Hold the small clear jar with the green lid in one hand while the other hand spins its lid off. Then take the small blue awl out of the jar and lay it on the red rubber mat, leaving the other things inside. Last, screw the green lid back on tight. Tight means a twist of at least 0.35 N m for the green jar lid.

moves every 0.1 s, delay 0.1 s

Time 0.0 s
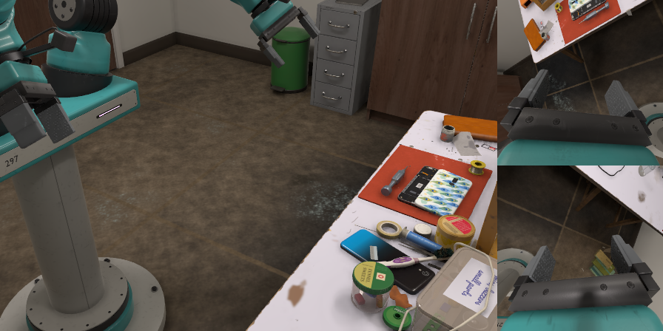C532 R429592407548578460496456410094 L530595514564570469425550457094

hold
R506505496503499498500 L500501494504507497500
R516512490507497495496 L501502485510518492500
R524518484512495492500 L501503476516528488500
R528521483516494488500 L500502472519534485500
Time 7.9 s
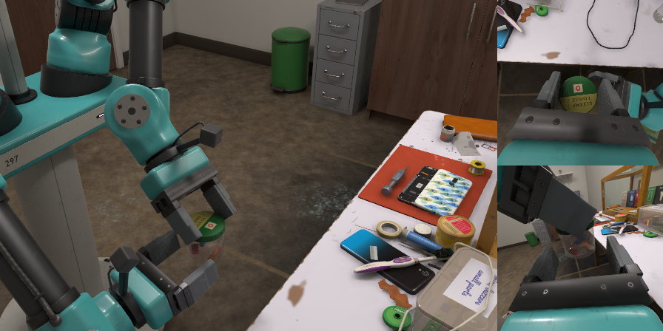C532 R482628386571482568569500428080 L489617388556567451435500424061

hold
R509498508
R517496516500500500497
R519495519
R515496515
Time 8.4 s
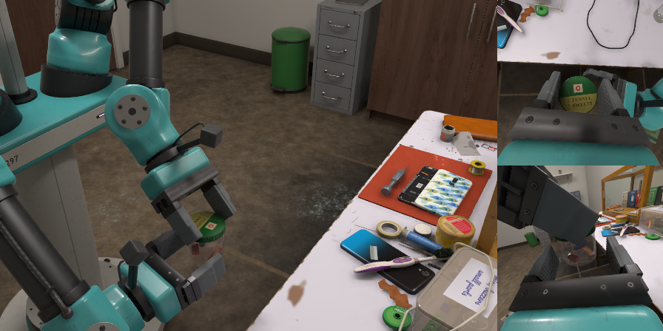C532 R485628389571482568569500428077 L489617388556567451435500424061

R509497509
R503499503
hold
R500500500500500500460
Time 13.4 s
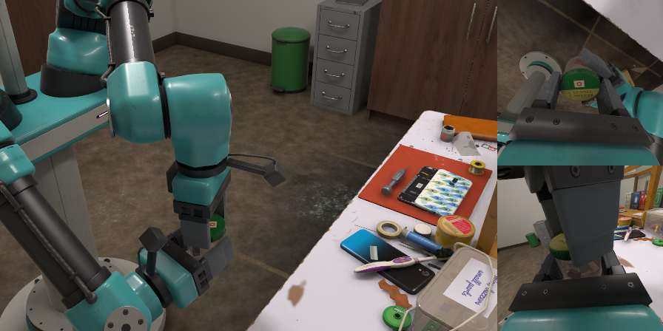C532 R490626393571482568570500428056 L486619390500600500483500401061

L499500500501450500500
L499500500501449500500
L499500500501449500500
L499500500501449500500
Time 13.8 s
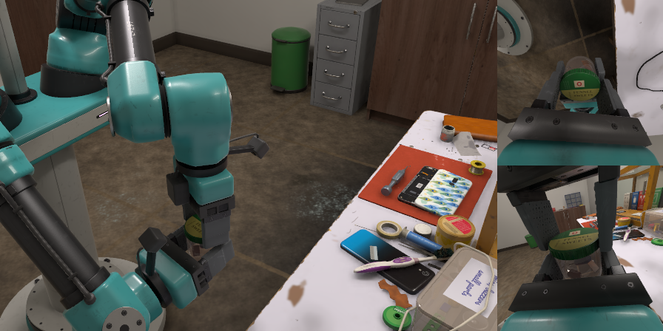C532 R490626393571481568569501428056 L486619390500600499556499417061

L499500500501449500500
L499500500501449500500
L500500500501449501500
L500500500500449501500
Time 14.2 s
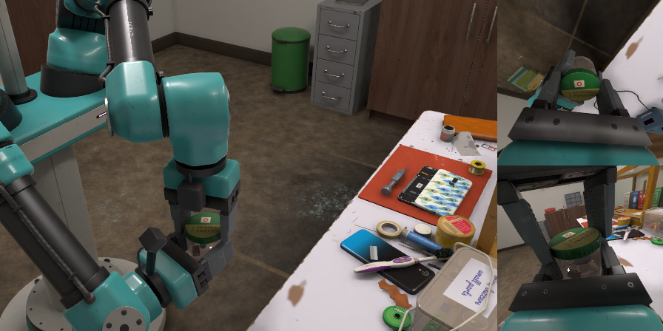C532 R490626393571482568569501428056 L486619390501600499598499479061

L500500500500449500500
L499500500500449500500
L500500500500449501500
L500500500500449501500
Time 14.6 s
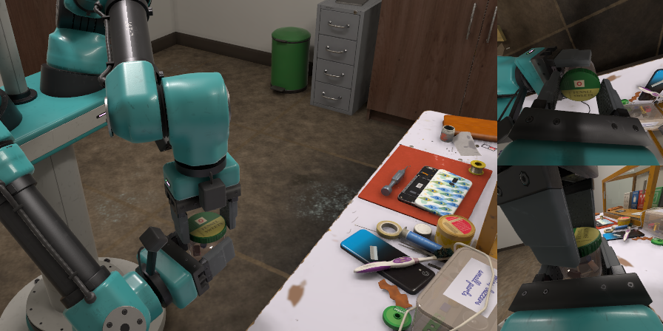C532 R490626393571482568569501428056 L486619390501600500585500553061

L500500500501450500500
L500500500501457500500
L500500499500467500500
L500501500500481500500
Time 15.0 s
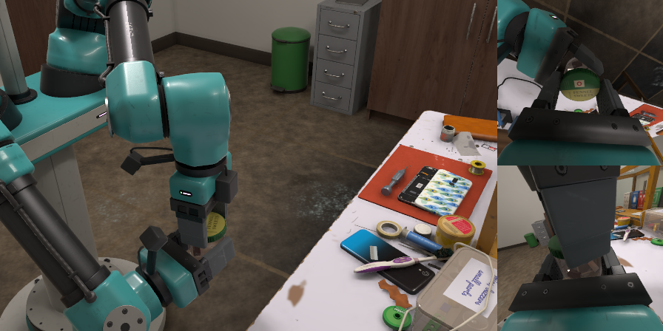C532 R490626393571482568569500428056 L486619390500600501529500596061

hold
hold
L500500500500500500513
hold
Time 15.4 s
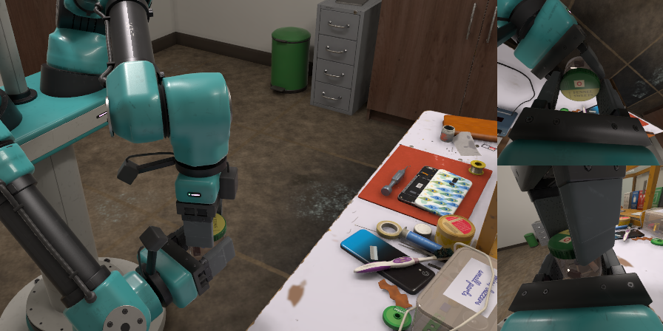C532 R490626393571482568569500428056 L486619390500600500513500599061

hold
hold
L501499500499502499500
L502496499497510493500
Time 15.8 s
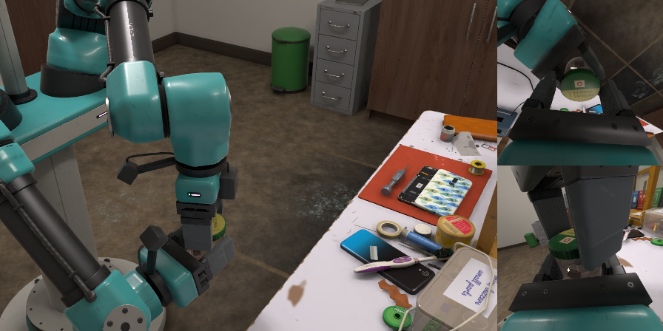C532 R490626393571482568569500428056 L486619390500600500512500599074

L504492497494519486500
L505493496491527480500
L506497496490531478500
L504500496492527481500
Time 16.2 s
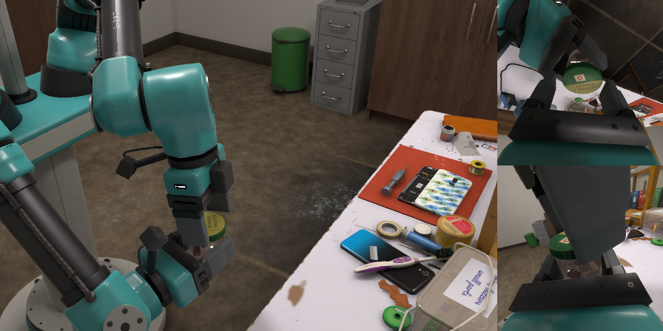C532 R490626393571482568569500428056 L488617389518598490538503593074

L502503496494520486460
L500503498496511493460
L500501500498504498460
L500500500499501500460
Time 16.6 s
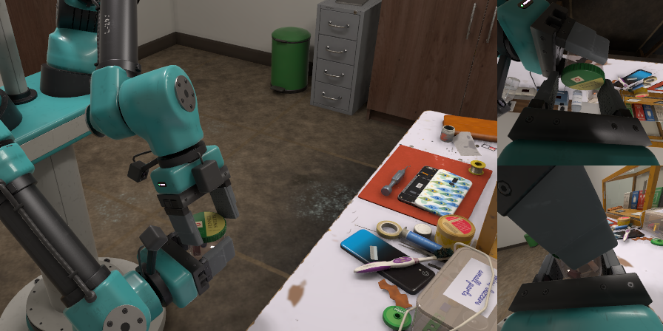C532 R490626393571482568569500428056 L489617387532591474564499576063

L500500500500500500490
L500498500500500500490
L500497499500500500490
hold
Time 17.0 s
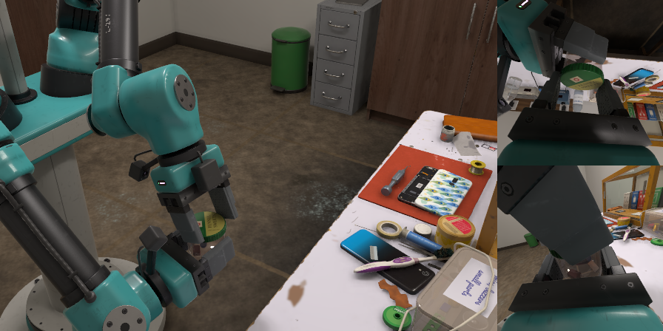C532 R490626393571482568569500428056 L489617388532591473565500576061

hold
hold
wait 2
L505488500
L512479501
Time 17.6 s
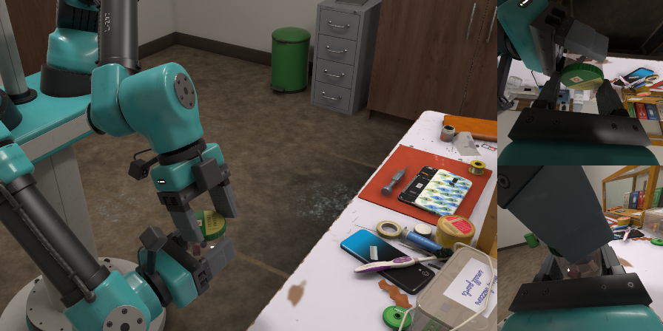C532 R490626393571482568569500428056 L489616387532591473565499576061

L528483501
L542495502
L549501503
L549505502
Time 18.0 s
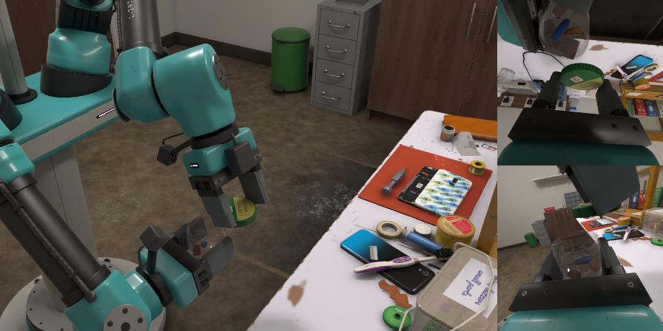C532 R490626393571482568569500428056 L503610388532591473565500576061

L544514502
L540524502
L532535502
L524542501
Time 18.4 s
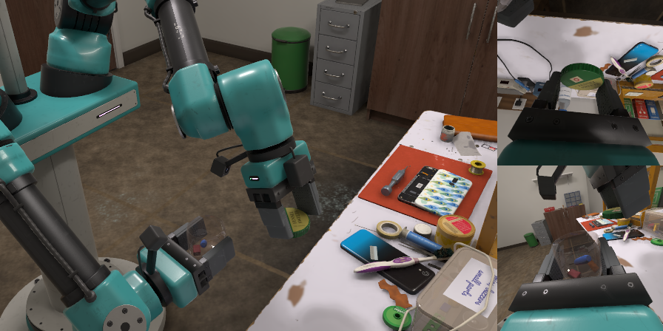C532 R490626393571482568569500428056 L522618389532591473565500576061

L518546500
L515547501
L512543500
L511540501
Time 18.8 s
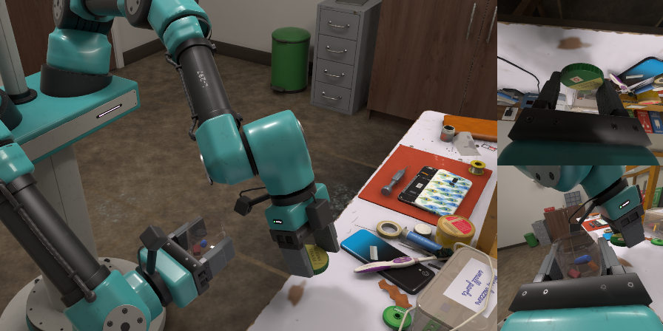C532 R490626393571482568569500428056 L529638390532591473565499576061

L506529500
L502518500500499500512
L500509500
L500503500500500500500
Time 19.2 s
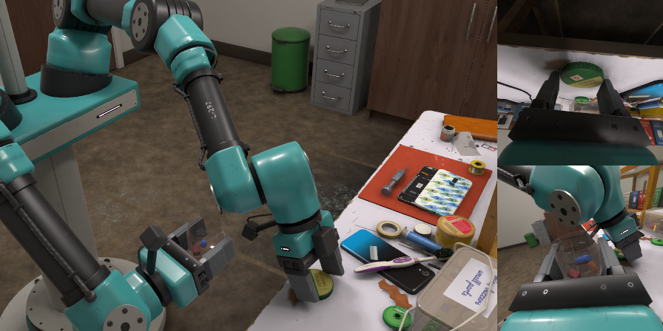C532 R490626393571482568569500428056 L531649389532591473565500576068

hold
L500499500
L499487500
L497472500500500500489
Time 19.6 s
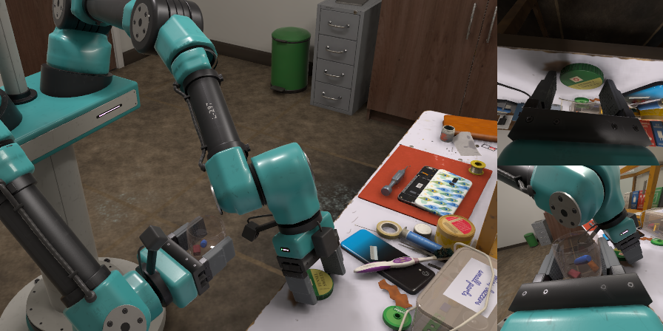C532 R490626393571482568569500428056 L531648390532591473565500576073

L490460499
L483455499500500500485
L479453499
L478454499501501500488
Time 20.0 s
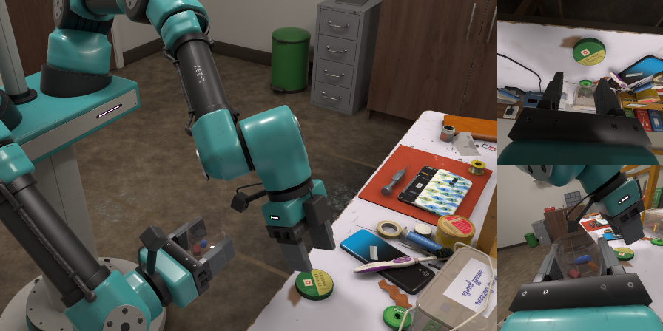C532 R490626393571482568569500428056 L526631389532591473565500576052

L473455499502503502500
L468461499505506504482
L460471500509512506500
L453482500513518509479
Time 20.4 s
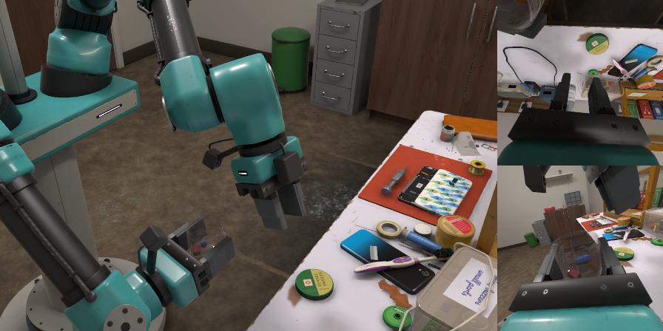C532 R490626393571482568569500428056 L513613389527593475570498571028

L449493501517523512500
L448502502518525513490
L457505502515522511500
L469504501512516508500
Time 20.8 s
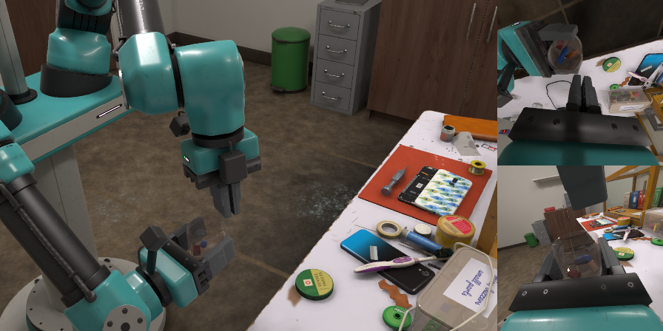C532 R490626393571482568569500428056 L492610390506599492590498544004

L483503501507509505500
hold
hold
hold
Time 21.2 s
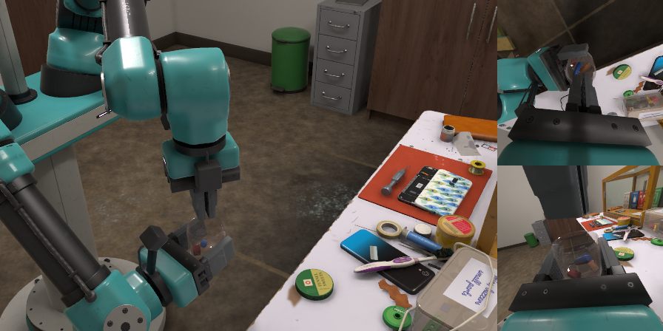C532 R490626393571482568569500428056 L486611390500600500594500533004

hold
hold
L500504499500509500500
L500507499500519500500
L501510500500525500500
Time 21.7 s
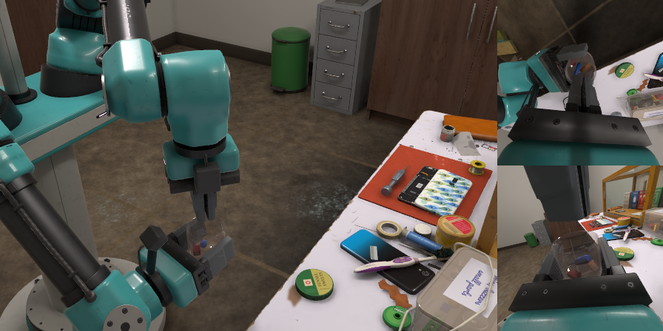C532 R490626393571482568569500428056 L486612390500600500597500524004

L501510500500525500500
L501511500500519500500
L500510500500511500500
L500510500
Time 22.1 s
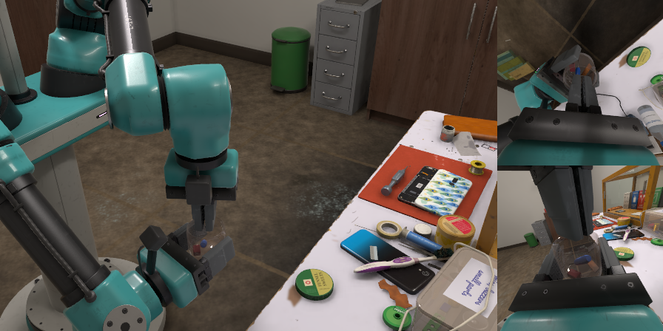C532 R490626393571482568569500428056 L486616390500600500600500493004

L500509500
L500505500500500500500
hold
hold
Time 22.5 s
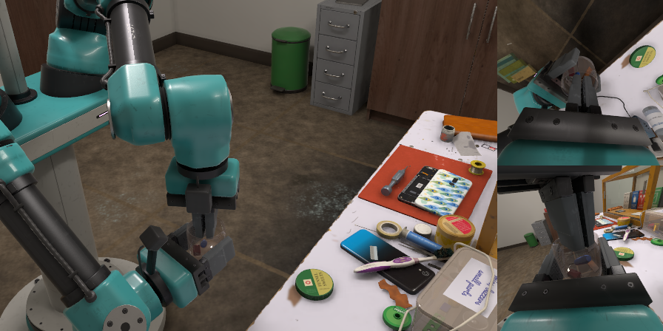C532 R490626393571482568569500428056 L486619390500600500600500491004

L500500500500500500507
hold
hold
hold
L500503500
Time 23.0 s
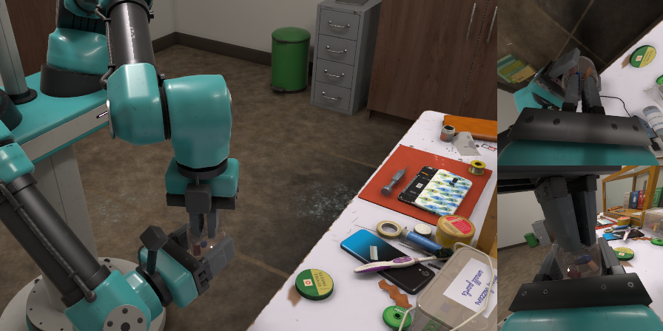C532 R490626393571482568569500428056 L486619390500600500600500491011

L500507499
L500510499
L500510499
L500509500
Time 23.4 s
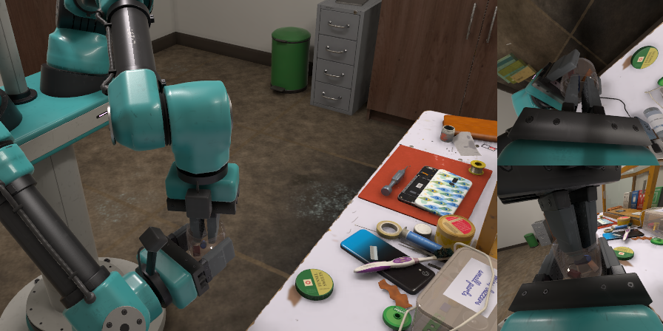C532 R490627393571482568569501428056 L486622390500600500600500491011

hold
L500504500500500500497
hold
hold
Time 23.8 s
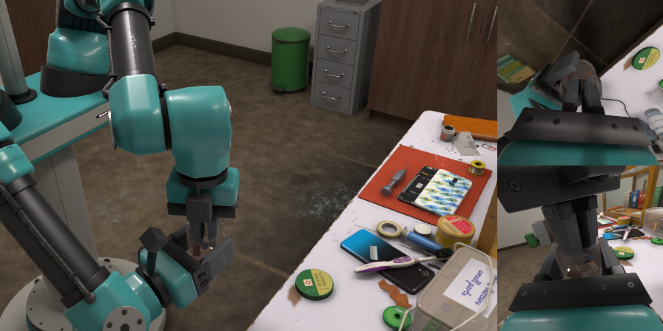C532 R490627393571482568569501428056 L486623390501600500600499491009

hold
hold
L499502500501500500497
L499498500
L499490500
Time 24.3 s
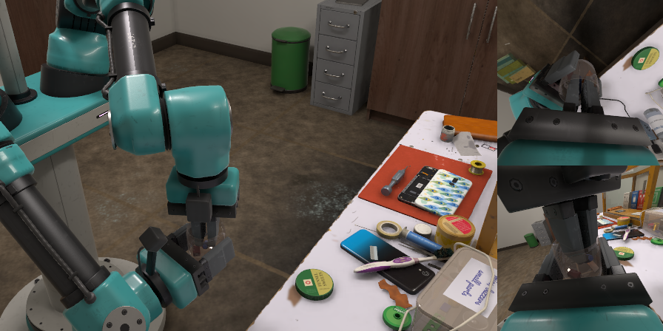C532 R490627393571482568569501427056 L486623390501600500600499491008

L500479500
L500470500
L500468500
L500472500
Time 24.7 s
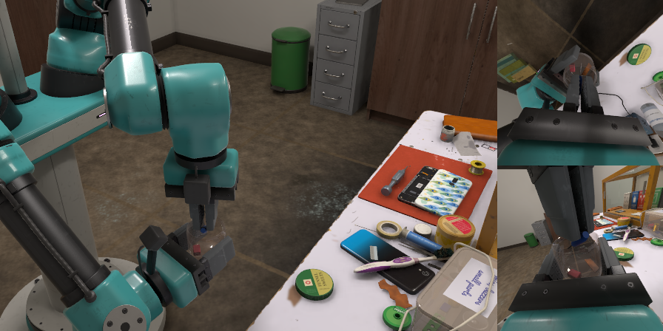C532 R490626393571482568569500428056 L486613390501600500600499491008

L500483500
L500493500
hold
hold
